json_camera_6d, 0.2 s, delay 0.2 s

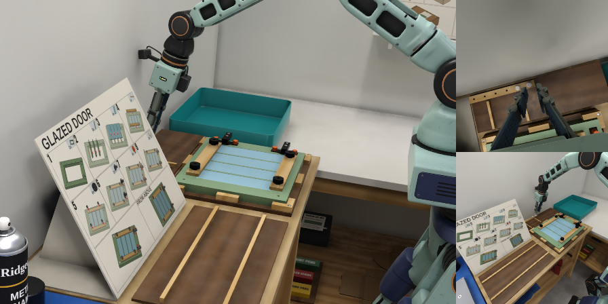R -193 -56 1839, -35 85 39, 23 -33 92, 23. Base. Camera 1534, 9 -93 -35
{"arm": {"position": [-0.193, -0.056, 1.839], "rotation": [-0.909, -0.409, 0.082, 0.231, -0.329, 0.916], "gripper": 0.023}, "base": [0.000, 0.000, 0.000]}

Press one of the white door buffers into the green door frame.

{"arm": {"position": [-0.214, -0.040, 1.842], "rotation": [-0.908, -0.413, 0.071, 0.222, -0.329, 0.918], "gripper": 0.023}, "base": [0.000, 0.000, 0.000]}
